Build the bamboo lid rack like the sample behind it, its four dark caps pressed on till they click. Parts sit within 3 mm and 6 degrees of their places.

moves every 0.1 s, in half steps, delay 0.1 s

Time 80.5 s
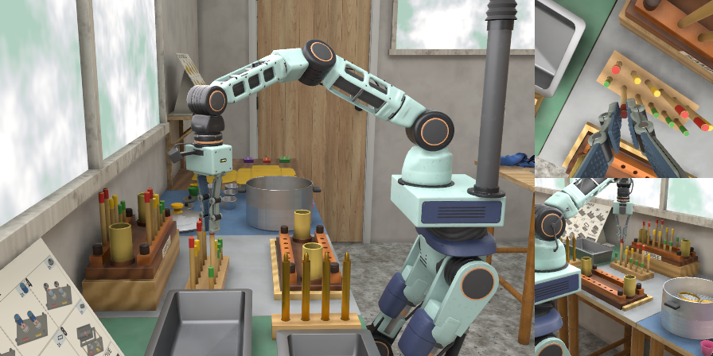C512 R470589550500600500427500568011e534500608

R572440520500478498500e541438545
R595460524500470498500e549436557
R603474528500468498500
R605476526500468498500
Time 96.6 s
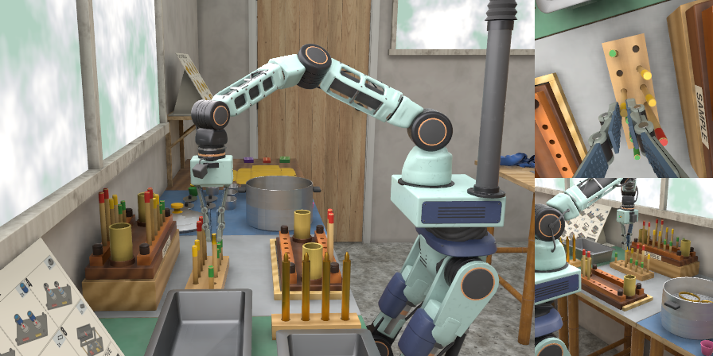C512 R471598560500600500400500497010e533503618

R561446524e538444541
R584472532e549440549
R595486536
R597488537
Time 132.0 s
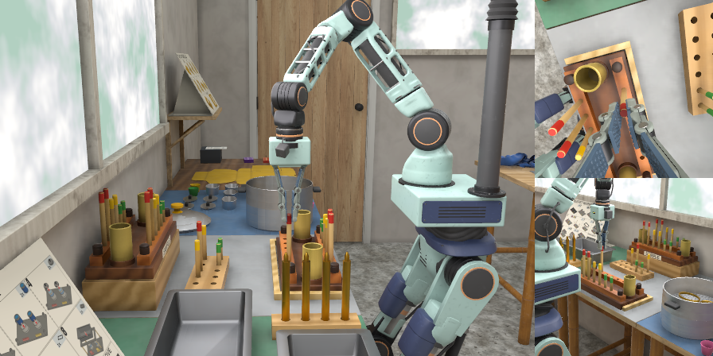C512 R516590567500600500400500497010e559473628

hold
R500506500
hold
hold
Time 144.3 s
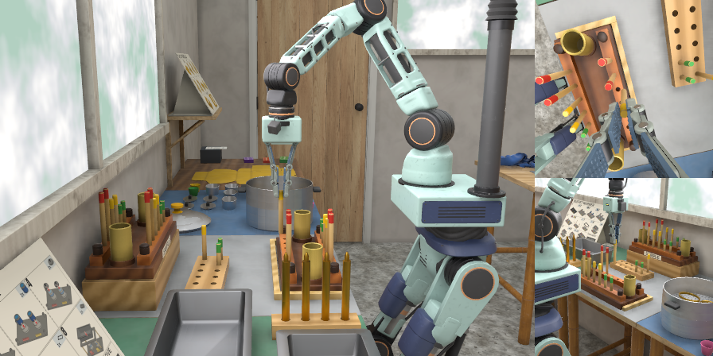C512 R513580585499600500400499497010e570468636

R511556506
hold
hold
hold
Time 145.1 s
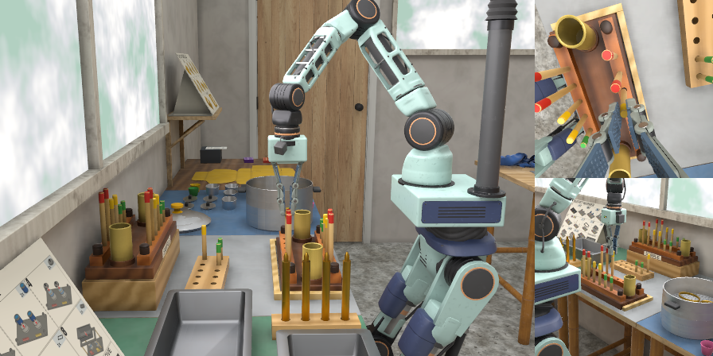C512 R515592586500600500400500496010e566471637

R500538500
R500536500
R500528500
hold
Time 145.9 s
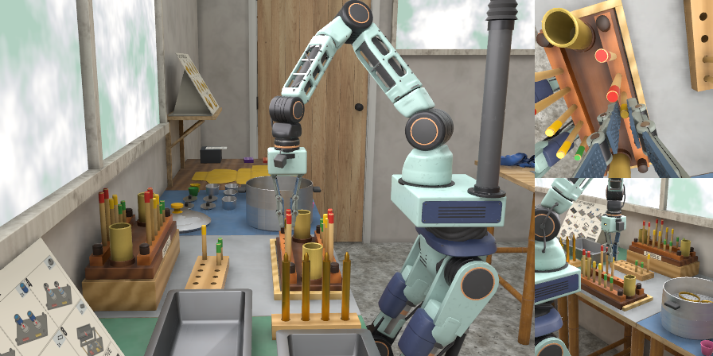C512 R515599586500600500400500497019e561474637

hold
hold
hold
R498454500
R492414501
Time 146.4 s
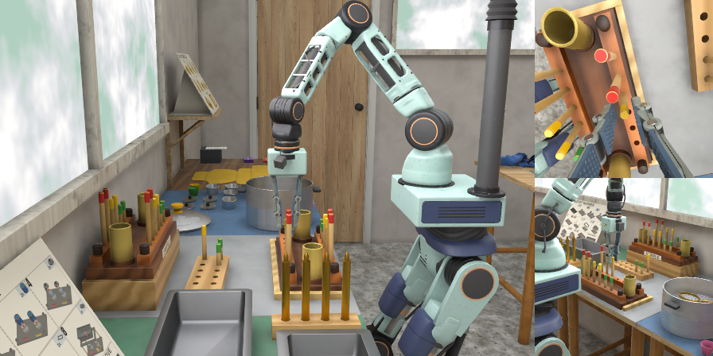C512 R515599586500600500400500496026e561474637

R459426503e514492511
R420460505500500500503e469526513
R395486507498500498503e441544510
R393496508e435550503
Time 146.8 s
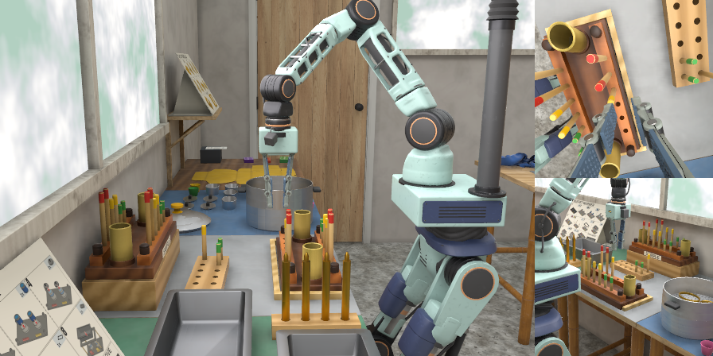C512 R506585587499600500400499497028e564473638

R391500508e434554495
R389502508e437556489
R391500508e440558484
R395504507e443560478
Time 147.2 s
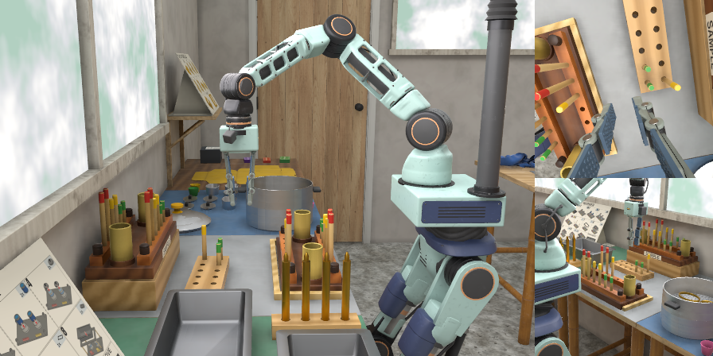C512 R483585589501600500400501497029e549485638

R408528505e447564477
R428552504
R461540504
hold
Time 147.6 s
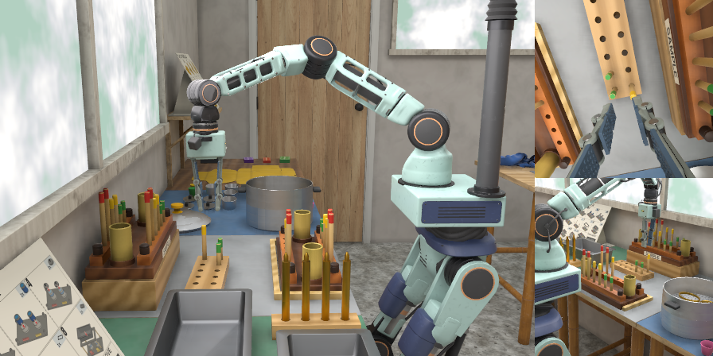C512 R464591590502600500400502497029e537499633

R500498500
hold
R498504500
R498522500
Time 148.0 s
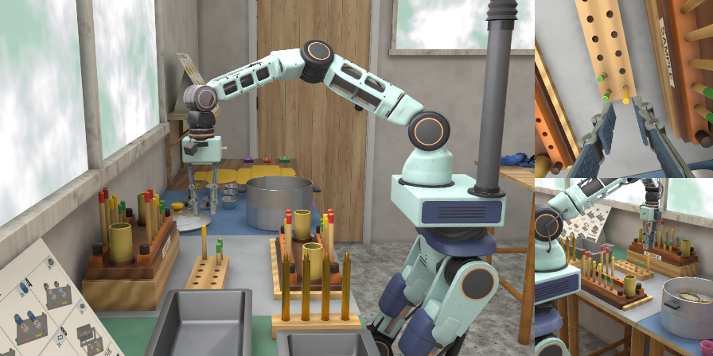C512 R462592590500600500400500497029e536500632

R496542499
R496552499
R496548497
R498530498
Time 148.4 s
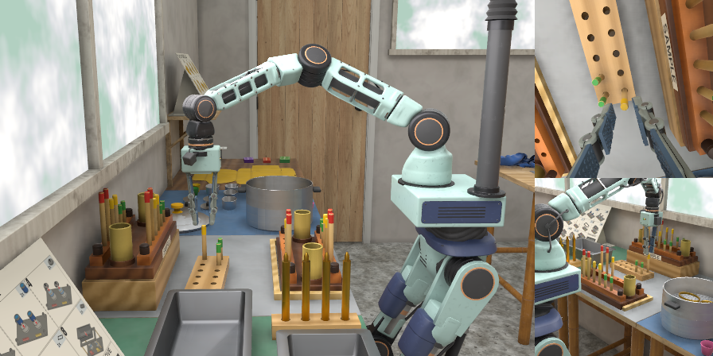C512 R461600590500600500400500497029e534504632

hold
hold
R500498500500500502471
hold
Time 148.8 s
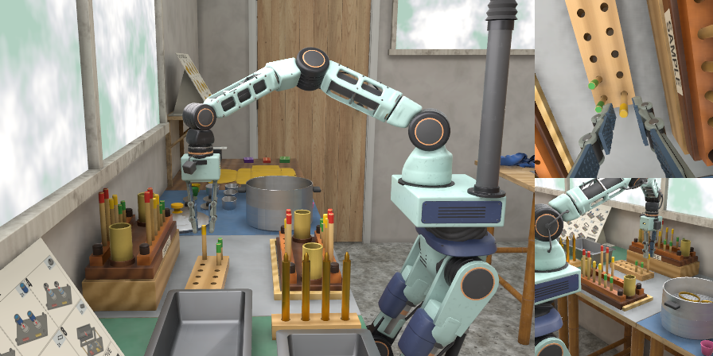C512 R461604590500600500400500497029e533505632

R500500500500500500500
hold
hold
hold
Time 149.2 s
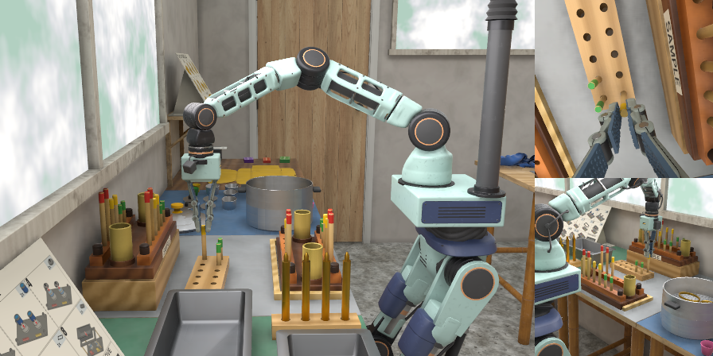C512 R461603590500600500400500497011e533505632

hold
hold
R500474500
R500446500
R500420500
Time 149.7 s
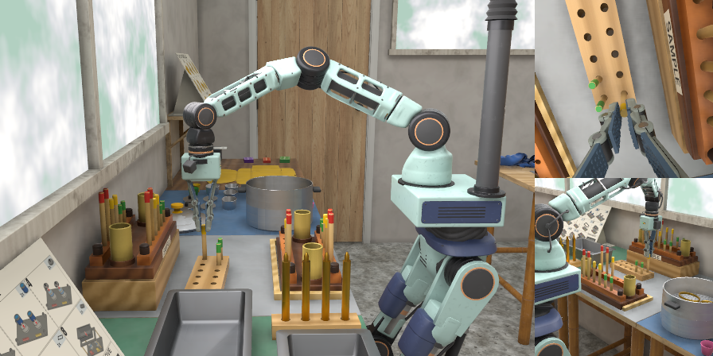C512 R461602590500600500400500497010e534504632

R504410501e518468501
R520408503
R543424507
R570454508
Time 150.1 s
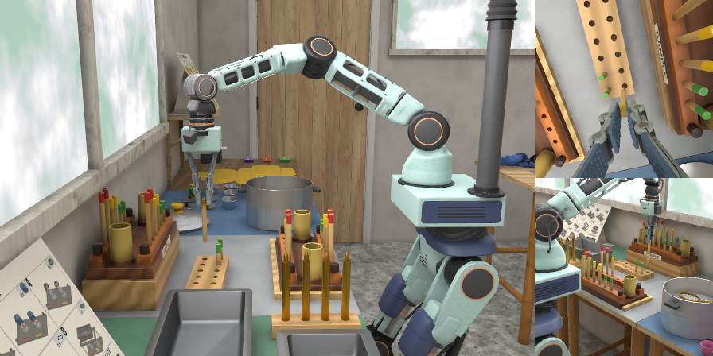C512 R463583590499600500400499497010e539496632

R590486509
R600506511e561448533
R600510511e560452528
R602510511e561452521
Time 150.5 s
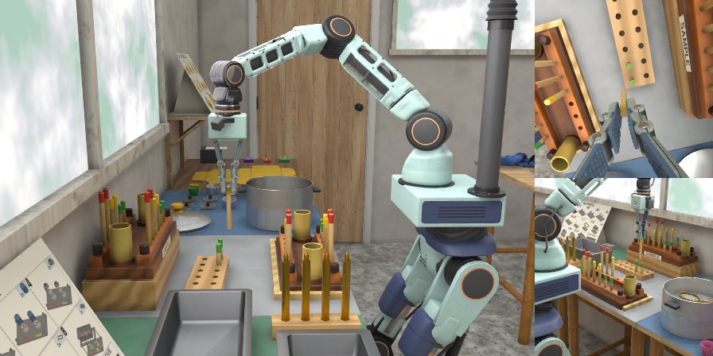C512 R481578592499600500400499497010e552483638

R600510511
R598510510
R594514510
R580536509501500496500
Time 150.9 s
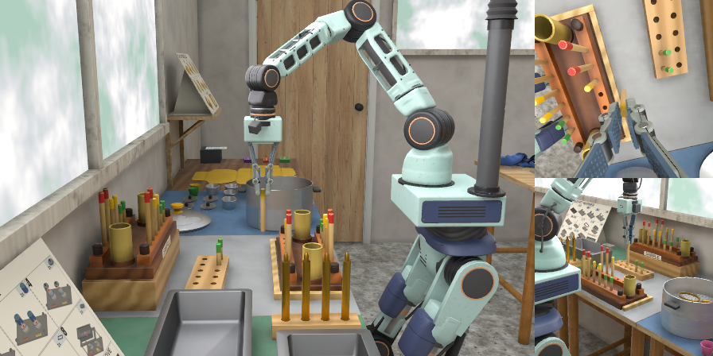C512 R505580594499600500400499497010e570469641

R560556506
R530542503
hold
R502500500
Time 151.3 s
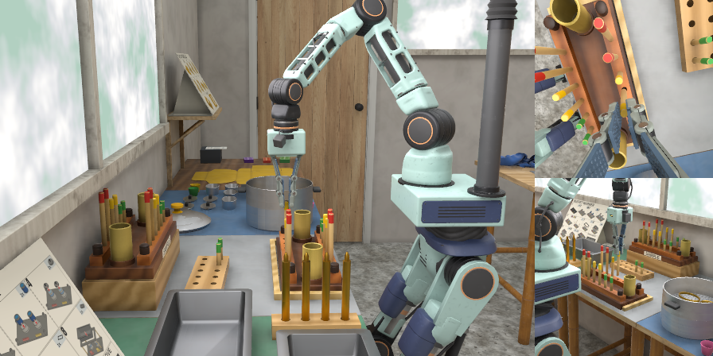C512 R515589595500600500400500497010e572469641

hold
R498502500
R496510501
R496520501
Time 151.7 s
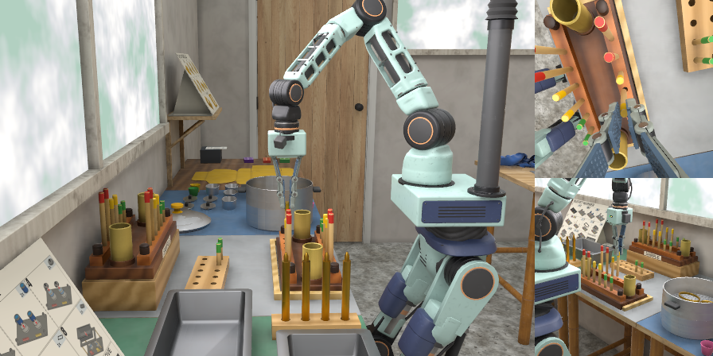C512 R516589596500600500400500497010e571469641

R496528499
R498534500
R500536500
R500536500e479516505
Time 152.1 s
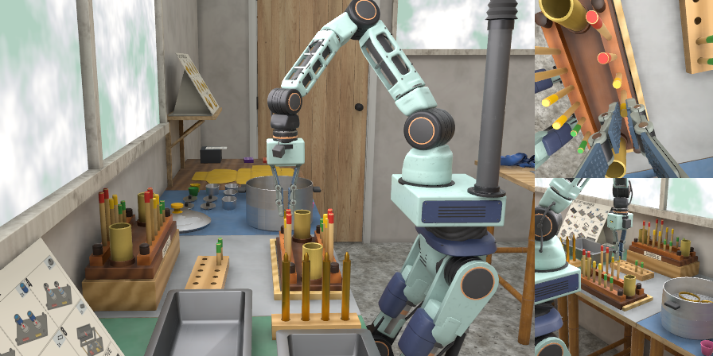C512 R515595595501600500400501497010e567471641

R500528500e485514506
hold
hold
hold
R500510502500500500515
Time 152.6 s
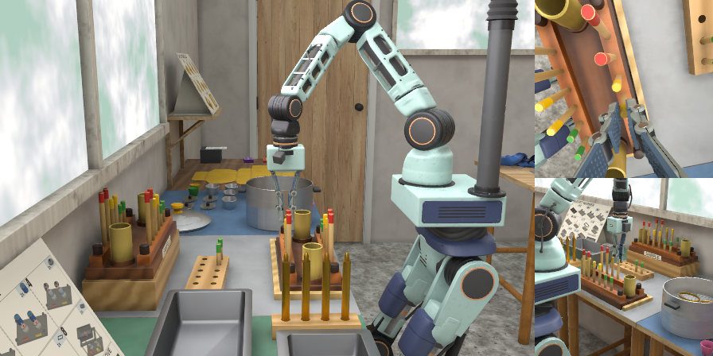C512 R515598595500600500400500497010e565473642

hold
R500504500
hold
hold
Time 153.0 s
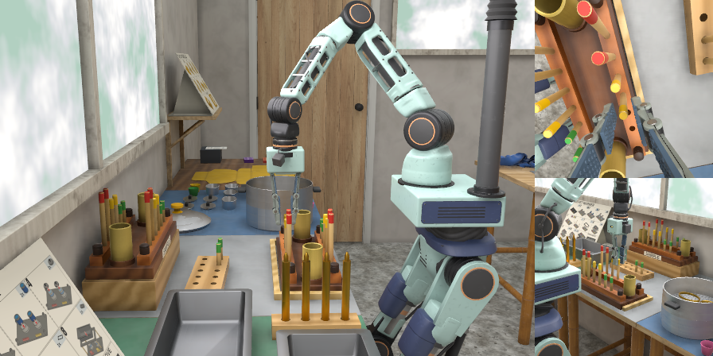C512 R515600596500600500400500497026e564474642

hold
R500460500
R494424497
R469432489
